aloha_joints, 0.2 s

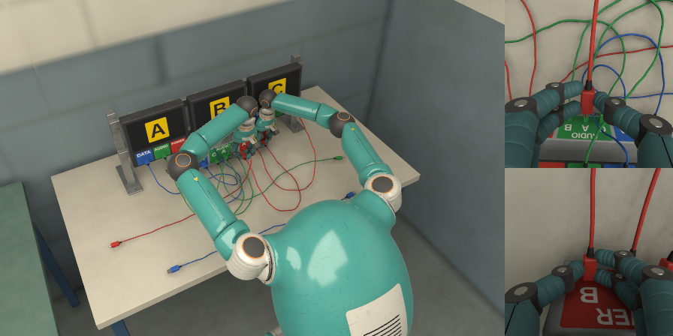R joints 115 44 -76 55 91 -86 -61, 682 -153 866, 10 2 -99, -13 99 1, 7, tips 0 -12 144, 12 14 146, -12 11 147. L joints 131 43 -76 86 100 -96 -16, 533 17 990, 12 2 -99, -4 100 2, 9, tips 0 12 145, 12 -14 146, -12 -14 146. Torso joints 372. Base. Camera -528 534 2087, 63 -33 -70, -48 -88 -2
[2.287, 0.758, -1.320, 1.497, 1.749, -1.674, -0.281, 0.07, 0.000, 0.012, 0.145, 0.012, -0.014, 0.146, -0.012, -0.014, 0.146, 2.001, 0.770, -1.324, 0.963, 1.589, -1.493, -1.062, 0.06, 0.000, -0.012, 0.144, 0.012, 0.014, 0.146, -0.012, 0.011, 0.147, 0.372, 0.000, 0.000, 0.000]

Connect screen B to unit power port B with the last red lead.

[2.286, 0.756, -1.321, 1.490, 1.749, -1.674, -0.286, 0.00, 0.000, -0.001, 0.140, 0.012, -0.001, 0.142, -0.012, -0.004, 0.142, 1.999, 0.779, -1.322, 0.981, 1.576, -1.479, -1.047, 0.00, 0.000, -0.003, 0.140, 0.012, 0.007, 0.143, -0.012, 0.003, 0.144, 0.372, 0.000, 0.000, 0.001]
